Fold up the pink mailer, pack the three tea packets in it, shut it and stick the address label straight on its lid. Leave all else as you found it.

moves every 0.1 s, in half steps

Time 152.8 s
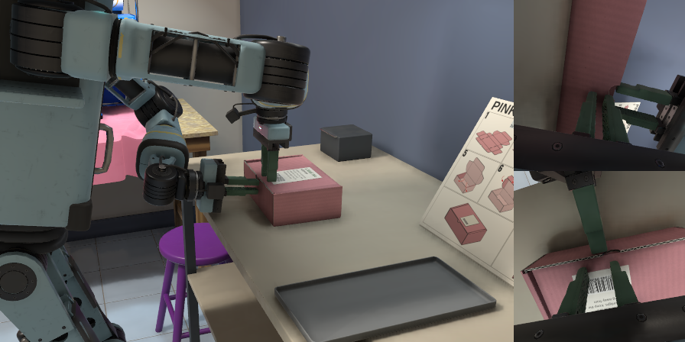C519 R505602534495600498471500596030e508531460 L500606534595514529513401504010e436575591

R473510491
hold
hold
hold
hold
R495468494500500504513 L483498497501500502503
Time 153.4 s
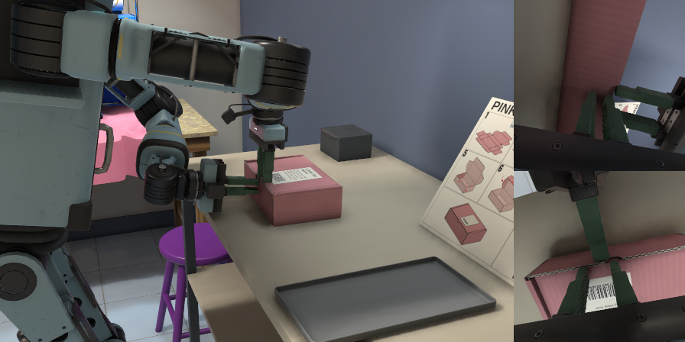C519 R503601533495600498471500596029e508531459 L500606534595514529513401504010e436575591

R500430487499500503525 L462494499499500503521
R524414463501500497500e514448457 L439492522496500511500e455514536
R539428435501500497518e514450430 L422492546495500516523e431516562
R553438415501500497500 L416492565495500521500
R559446408500500496513 L424492567495500521500
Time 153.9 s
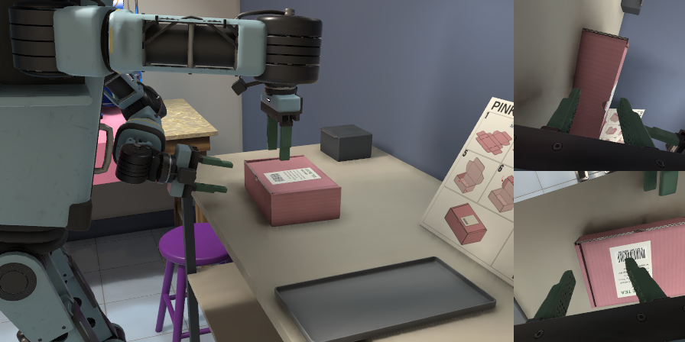C519 R512582518497600499470500595074e511520444 L482604545592527528526404508050e424577603

R561448404502500495500 L455494543496498513500
R556452411502500495500 L483500515
R535470444
R512492480
hold
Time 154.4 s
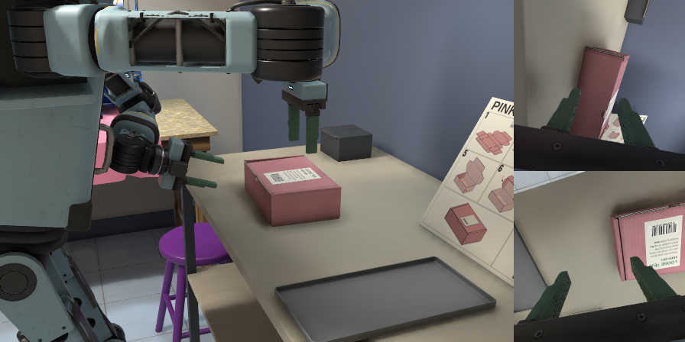C519 R521573503500600500470500595080e509516427 L478603548591531528530405509050e419575609

hold
hold
R500500500
L499502498
L499502498
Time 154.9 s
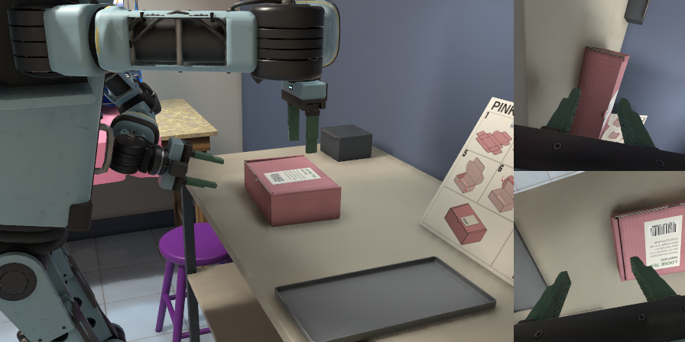C519 R521573503500600500470500595080e509516427 L478603548591531528530405509050e419575609

hold
hold
hold
hold
hold
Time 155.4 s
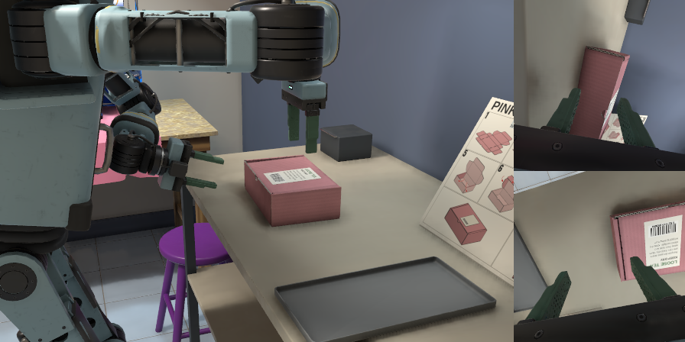C519 R521573503500600500470500595080e509516427 L478603548591531528530405509050e419575608

hold
hold
hold
hold
hold
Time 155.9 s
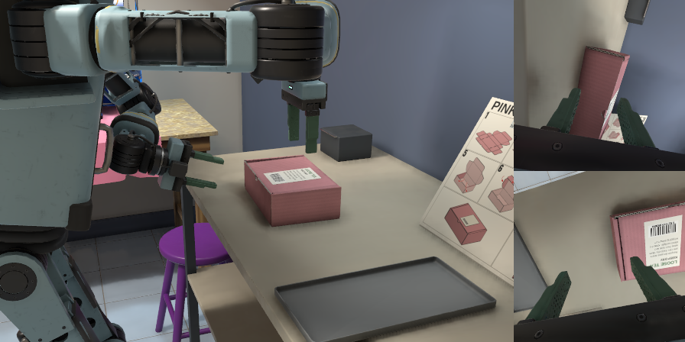C519 R521573503500600500470500595080e509516427 L478603548591531528530405509050e419575608

done
